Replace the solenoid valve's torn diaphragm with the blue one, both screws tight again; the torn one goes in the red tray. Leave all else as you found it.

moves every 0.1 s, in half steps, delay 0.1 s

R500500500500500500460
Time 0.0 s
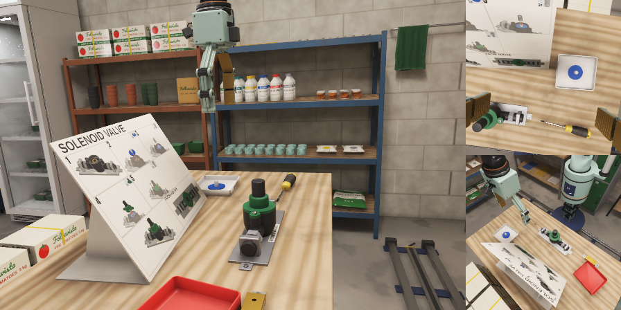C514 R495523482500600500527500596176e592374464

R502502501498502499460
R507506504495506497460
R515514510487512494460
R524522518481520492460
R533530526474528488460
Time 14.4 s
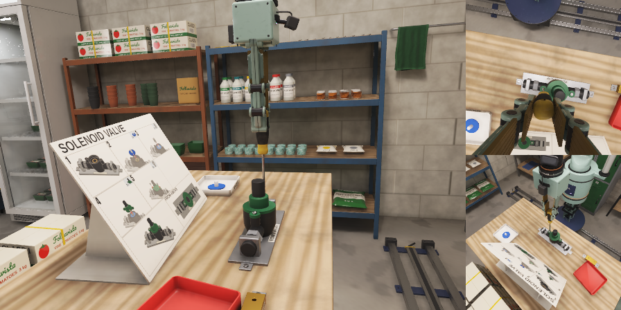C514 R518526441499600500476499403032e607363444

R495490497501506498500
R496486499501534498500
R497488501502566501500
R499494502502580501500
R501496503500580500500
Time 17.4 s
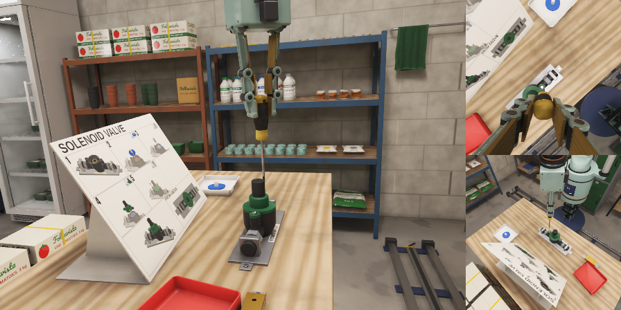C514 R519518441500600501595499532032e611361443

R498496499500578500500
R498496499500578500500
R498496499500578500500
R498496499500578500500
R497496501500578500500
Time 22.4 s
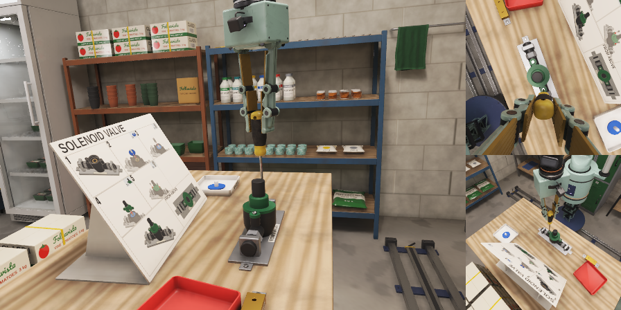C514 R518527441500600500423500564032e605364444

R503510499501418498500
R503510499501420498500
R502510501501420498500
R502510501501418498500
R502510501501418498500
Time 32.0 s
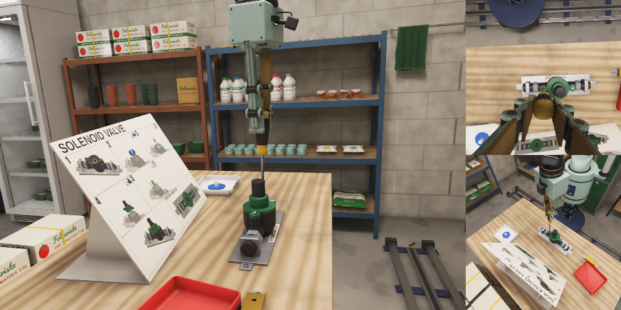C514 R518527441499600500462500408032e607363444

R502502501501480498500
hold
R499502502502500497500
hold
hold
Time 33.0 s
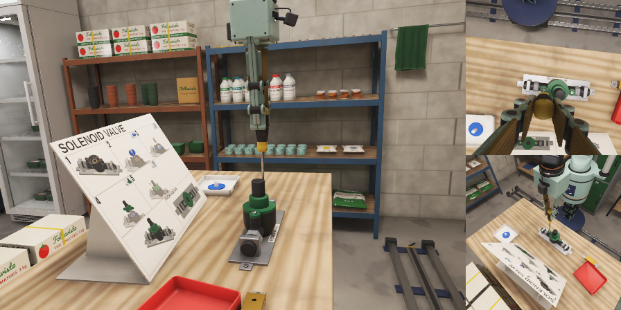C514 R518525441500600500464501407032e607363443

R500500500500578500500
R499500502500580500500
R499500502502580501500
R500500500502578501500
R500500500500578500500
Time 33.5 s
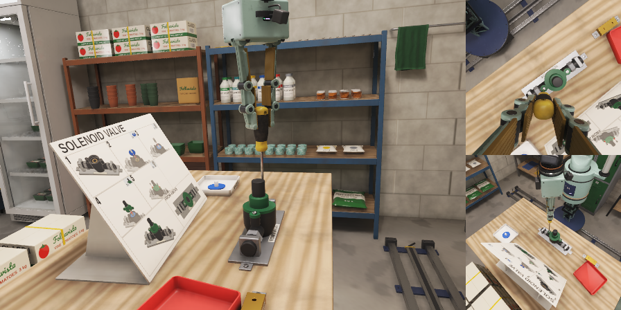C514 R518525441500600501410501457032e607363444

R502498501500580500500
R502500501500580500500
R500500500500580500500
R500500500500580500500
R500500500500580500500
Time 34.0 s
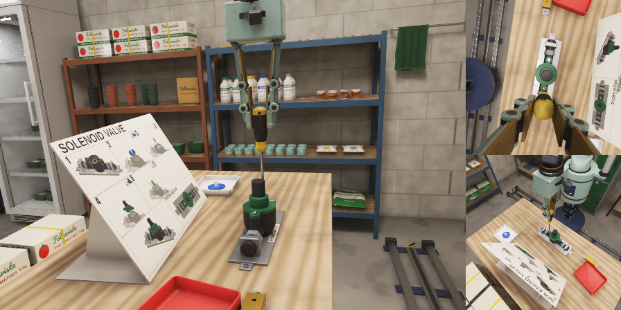C514 R518525441500600500405500532032e607363444

R502500501502580501500
R502500501502578501500
R502498501500578500500
R500500500500580500500
R500500500500580500500
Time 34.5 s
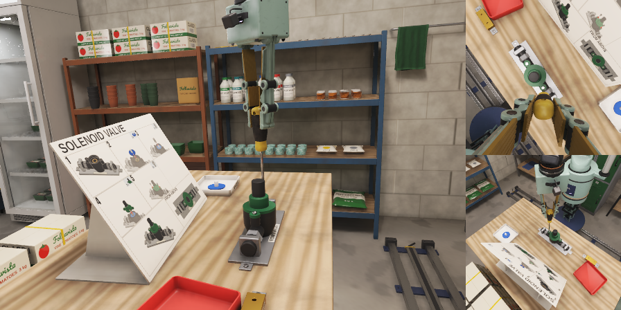C514 R518525442500600501453500588032e607363444

R501500498500580500500
R501500498500580500500
R501500498499580502500
R501500498500580500500
R503500499500580500500
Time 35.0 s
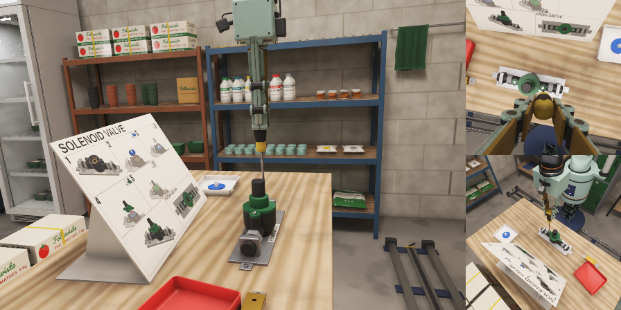C514 R518525441500600500528500596032e607363444

R500502500500578500500
R500500500500578500500
R498500499500580500500
R499500497500580500500
R501500498502580501500
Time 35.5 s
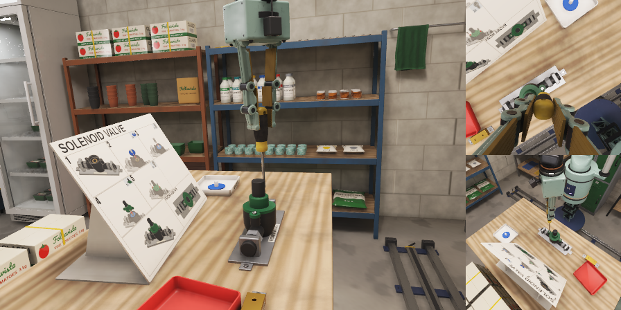C514 R518525441501600500587499549032e607363444

R500500500502580501500
R498500499500580500500
R498500499500580500500
R500500500500580500500
R500500500499578502500
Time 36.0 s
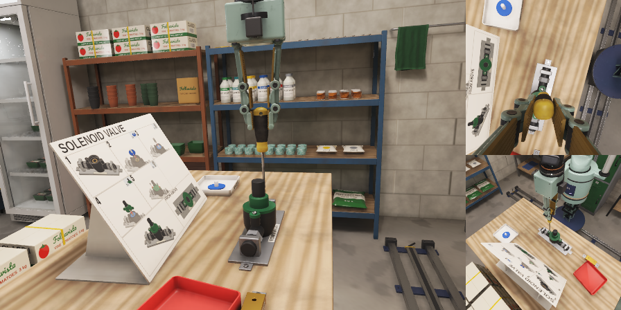C514 R518525441501600501597500474032e607363443

R500502500499572502500
R500500500500558500500
R500500500500530500500
R500500500500508500500
hold
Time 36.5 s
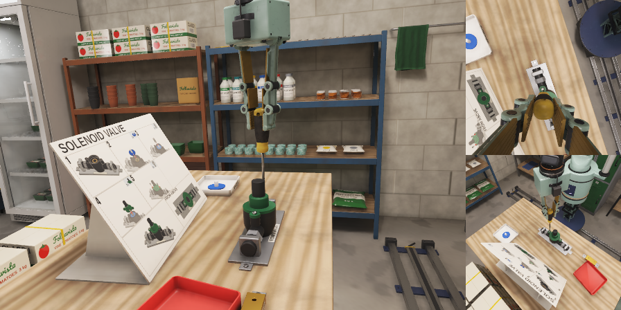C514 R518526441500600500573500432032e607363444

hold
R500504500501500498500
R500508500501496498500
R500508500500468500500
R500508500500436500500
R500508500500420500500
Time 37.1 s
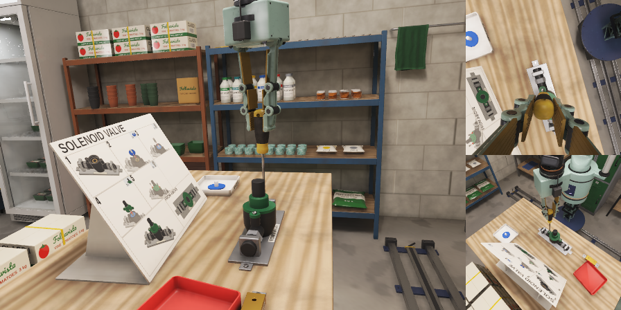C514 R518526441500600500579500439032e606363443

R500508500500418500500
R502508501500420500500
R501508503500420500500
R499508502501418498500
R500508500500418500500
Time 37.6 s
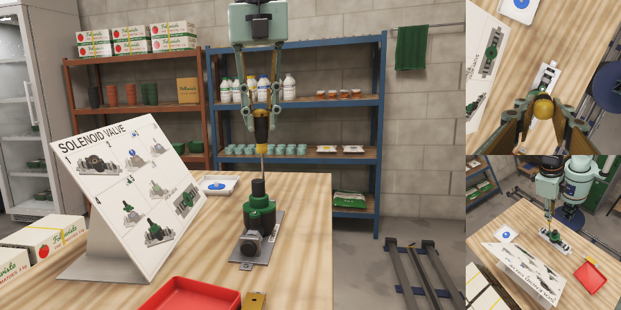C514 R518526441500600500599500510032e606363444

R502506501501420498500
R502504501501420498500
R500504500502420497500
R500504500502418497500
R500504500501418498500
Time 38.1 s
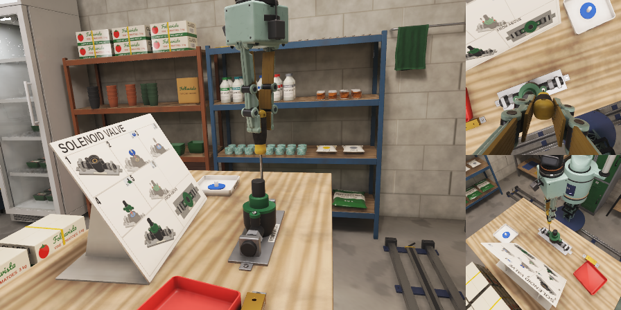C514 R518527441499600500564501576032e607363444

R502504501501418498500
R502504501501418498500
R500502500501420498500
R500502500502420497500
R500502500501420498500
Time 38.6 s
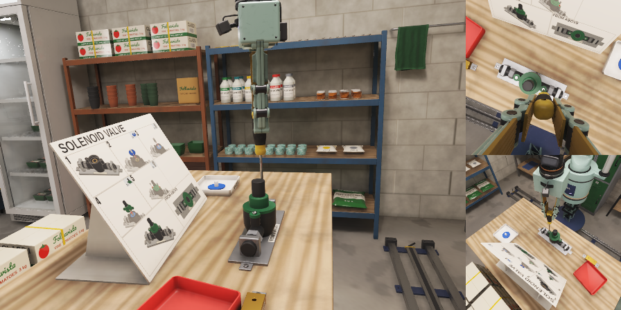C514 R518527441499600500492500600032e606363444

R502502501501420498500
R502502501501420498500
R501502498501420498500
R500502500501420498500
R502502501500420500500
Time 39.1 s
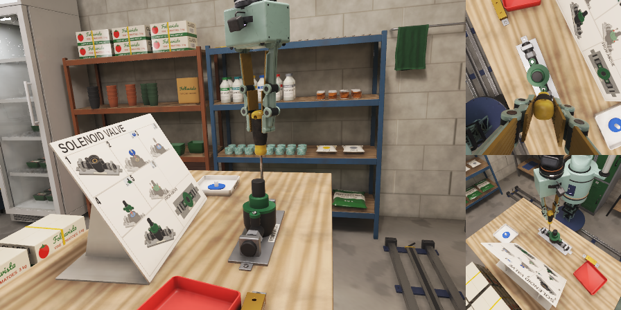C514 R518527441500600500425500566032e606364443

R502502501500420500500
R503502499501420498500
R500502500501420498500
R500502500499420497500
R502502501499420497500
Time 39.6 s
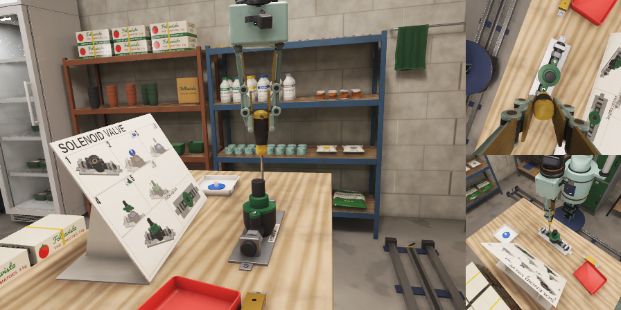C514 R518527441499600501400499495032e607363443

R502502501499420497500
R502502501501420498500
R500502500502420497500
R500502500502422497500
R502502501501426496500
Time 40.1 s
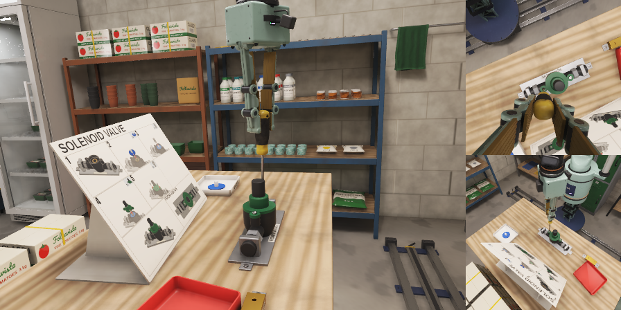C514 R518527441499600500432499427032e607363444

R502502501499430497500
R502502501501450498500
R500502500
hold
R499502502501500498500
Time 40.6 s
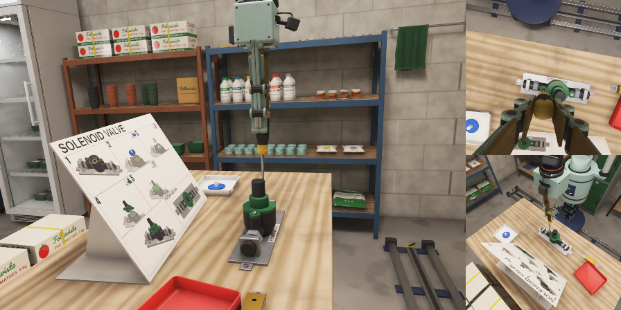C514 R518527441499600500477500403032e607363444

hold
hold
R500496500
R501486498
R499484497501522498500
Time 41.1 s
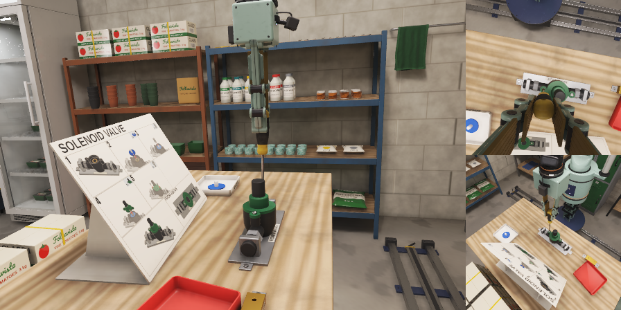C514 R518526441500600500477500403032e607363444

R498492499501556498500
R497500501500576500500
R500500500500580500500
R500498500502578501500
R499500502502578501500
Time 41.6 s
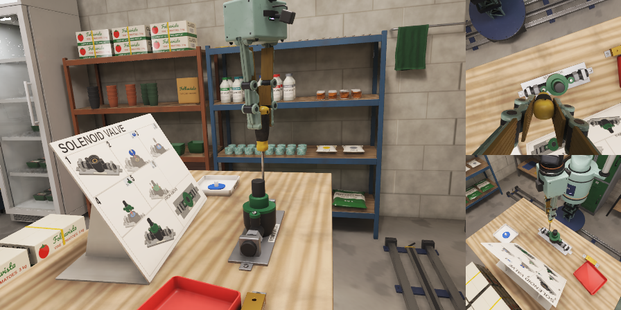C514 R518525441500600500427501432032e607363443

R500500500500578500500
R500498500499580502500
R499498502500580500500
R500500500500578500500
R500502500500580500500
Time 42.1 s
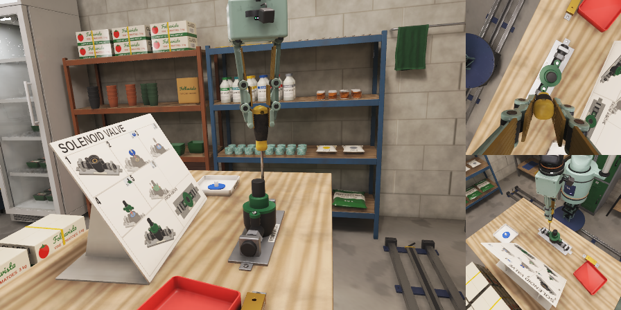C514 R518524441500600500400500501032e607363444

R500500500500580500500
R499498502500580500500
R499500502500578500500
R502500501500580500500
R500500500502580501500
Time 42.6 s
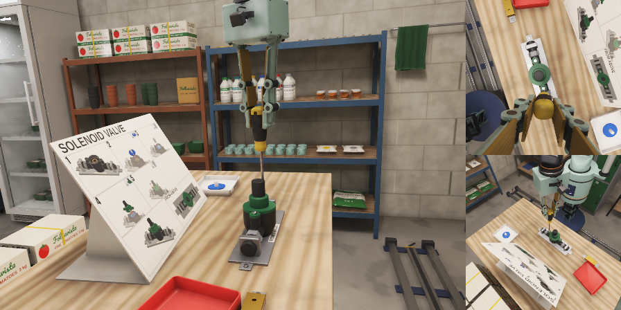C514 R518525441500600500429500570032e607363444

R500500500502580501500
R500500500500580500500
R502500501500580500500
R502500501500580500500
R501500498500578500500
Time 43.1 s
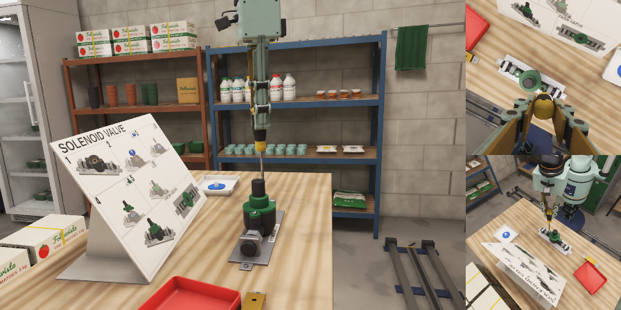C514 R518525442500600501498499600032e607363444

R500500500500578500500
R500500500500580500500
R500500500500580500500
R501500498500580500500
R501500498502580501500
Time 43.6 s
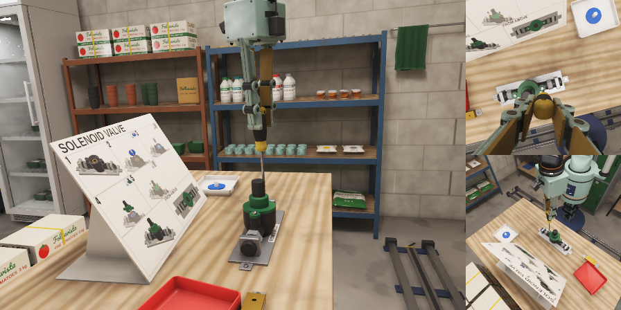C514 R518525441501600500568499573032e607363444

R500500500502580501500
R500500500499580502500
R500500500499580502500
R503500499500578500500
R501500498500578500500
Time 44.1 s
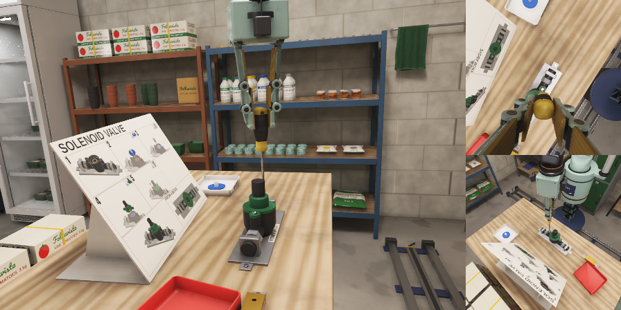C514 R518525441500600500600500505032e607363444

R500502500500580500500
R500500500500578500500
R500500500500572500500
R500500500500558500500
R498500499500532500500
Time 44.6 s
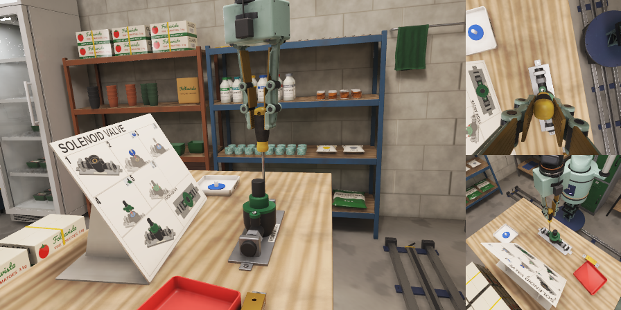C514 R518525441500600500578500438032e607363444

hold
hold
R500504500
R502508501500494500500
R502508501500466500500
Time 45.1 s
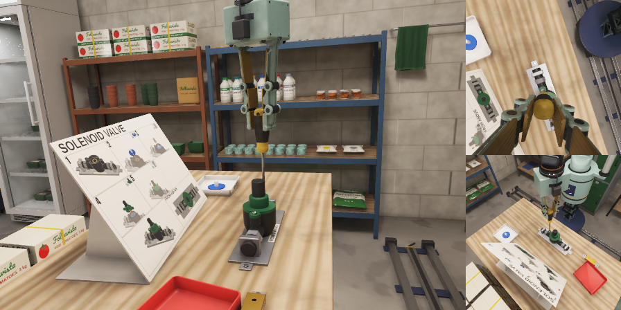C514 R518526441500600500573500432032e607363443

R502506501500436500500
R500508500500422500500
R500508500500420500500
R500508500500420500500
R500508500500420500500
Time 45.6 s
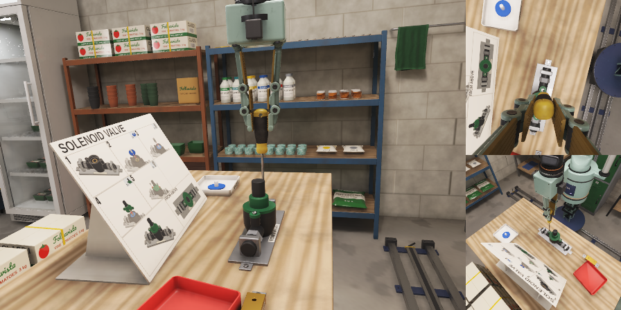C514 R518526441500600500599500488032e607363444

R500506500501418498500
R500502500499418497500
R500502500499420497500
R500502500501420498500
R501502498501420498500
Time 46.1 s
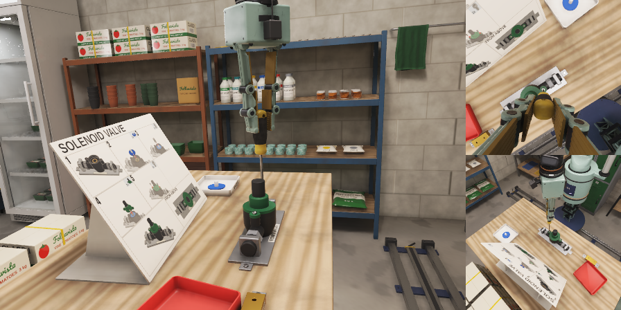C514 R518527441499600500580501561032e607363444

R500502500501420498500
R502502501501420498500
R502502501501420498500
R500502500502420497500
R500502500502420497500
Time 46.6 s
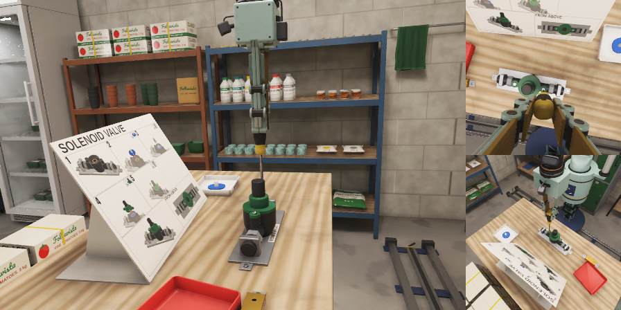C514 R518527441499600500515500599032e607363444

R502502501501420498500
R502502501501420498500
R500502500501420498500
R500502500501420498500
R502502501501420498500
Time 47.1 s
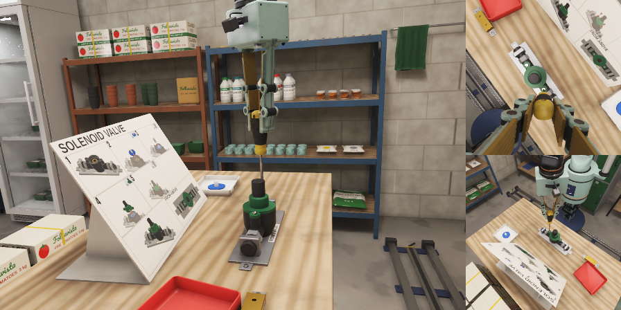C514 R518527441500600500442500581032e606363444

R502502501500420500500
R500502500500422500500
R500502500501422498500
R500502500501420498500
R502502501501420498500
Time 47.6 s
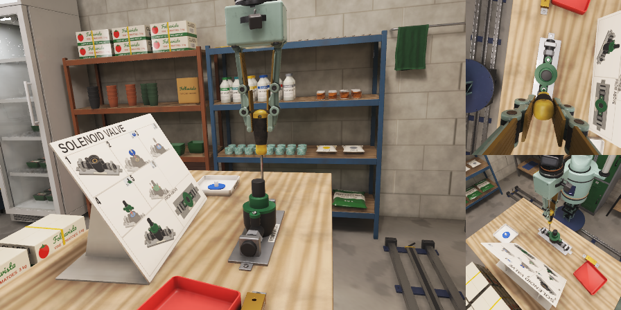C514 R518527441500600500402500518032e606363444

R502502501500420500500
R502502501501420498500
R500502500501420498500
R500502500501420498500
R500502500501420498500
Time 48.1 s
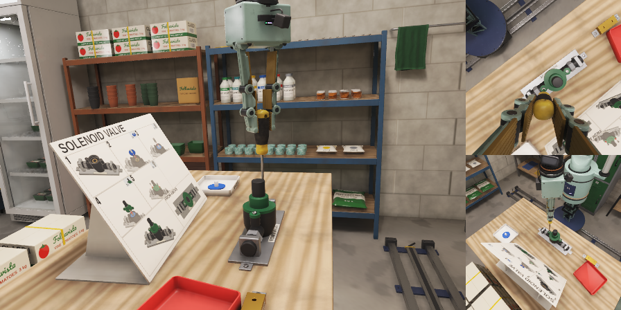C514 R518527441499600500417499445032e607363444

R500502500501420496500
R500502500501424496500
R502502501501432498500
R502502501501452498500
R502502501501480498500
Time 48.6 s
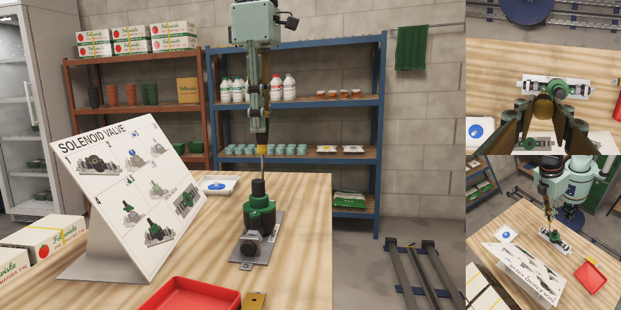C514 R518527441499600500472500404032e607363444

hold
hold
R500492500
R498484499501506498500
R498486499501534498500
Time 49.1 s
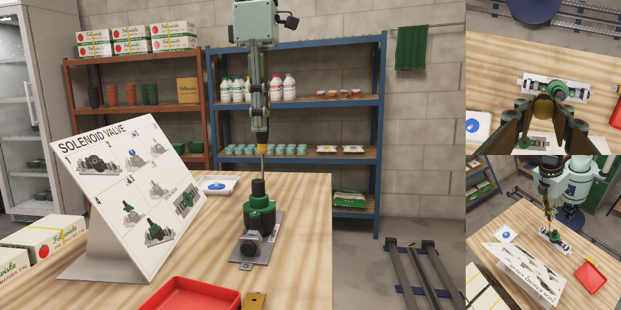C514 R518526441500600500476500403032e607363444

R497496501500564500500
R499500502500578500500
R502498501500580500500
R500498500500578500500
R500500500500578500500
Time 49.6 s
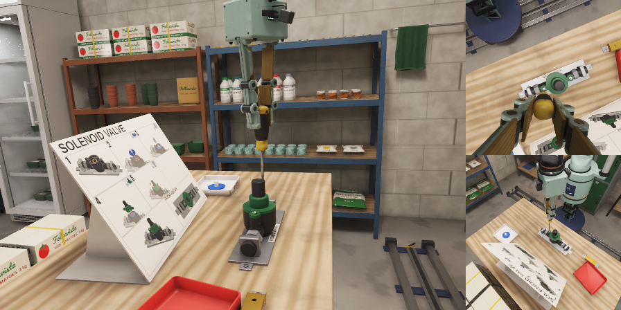C514 R518524441500600500423500436032e607363444

R500500500500580500500
R502500501500580500500
R502500501500580500500
R502500501500580500500
R500500500500578500500
